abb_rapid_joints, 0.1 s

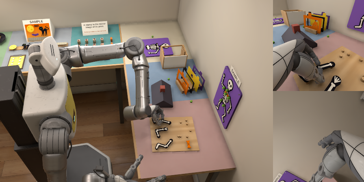R joints -9 26 54 144 -122 60 -92, 435 -405 294, 84 54 3, 54 -84 0, 104, tips 9 -10 133, 25 112 135, 7 113 135, -11 113 131. L joints 95 21 -100 103 -132 94 0, 593 -19 24, 53 -29 -80, -50 -86 -2, 1, tips 18 -38 123, 19 -64 124, 7 -47 78, -11 -43 69. Torso joints 631. Base. Camera 303 -826 1233, 12 65 -75, 98 -18 0
T_ROB_R: MoveAbsJ [-8.6,26.5,54.3,144.2,-121.6,60.4,-92.2], vmax, fine, tool0;
T_ROB_R: g_MoveTo 103.7;
T_ROB_R: Set_thumb [8.8,-9.9,133.1];
T_ROB_R: Set_index [24.9,112.2,134.9];
T_ROB_R: Set_middle [6.5,112.7,135.3];
T_ROB_R: Set_ring [-11.4,113.1,131.4];
T_ROB_L: MoveAbsJ [94.9,21.5,-99.8,102.7,-132.1,93.8,0.2], vmax, fine, tool0;
T_ROB_L: g_MoveTo 1.0;
T_ROB_L: Set_thumb [17.6,-38.2,122.7];
T_ROB_L: Set_index [19.1,-63.6,124.5];
T_ROB_L: Set_middle [6.7,-47.1,77.7];
T_ROB_L: Set_ring [-10.7,-43.3,68.9];
Set_torso [631.1];
Set_base [0.0,0.0,0.0];

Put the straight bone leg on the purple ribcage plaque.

T_ROB_R: MoveAbsJ [-8.6,26.5,54.3,144.3,-121.6,60.4,-92.1], vmax, fine, tool0;
T_ROB_L: MoveAbsJ [97.1,24.1,-98.5,105.2,-130.2,94.2,-0.8], vmax, fine, tool0;
T_ROB_L: g_MoveTo 0.0;
T_ROB_L: Set_thumb [18.6,-44.2,120.7];
T_ROB_L: Set_index [19.8,-56.8,121.4];
T_ROB_L: Set_middle [6.7,-47.0,75.4];
T_ROB_L: Set_ring [-10.7,-43.3,65.9];
